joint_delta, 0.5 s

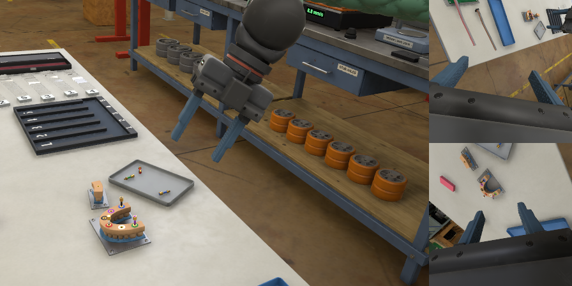R joints 98 66 -98 106 -113 73 170, 838 -465 957, 45 -15 -88, -69 56 -46, 60. L joints 60 33 -42 108 -101 78 25, 799 32 1055, 26 -69 -68, -65 -64 40, 110. Torso joints 584. Camera 1231 -39 1255, -63 -63 -45, -73 67 9

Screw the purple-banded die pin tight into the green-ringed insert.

R526552494608444499516500 L500499500498500500499500
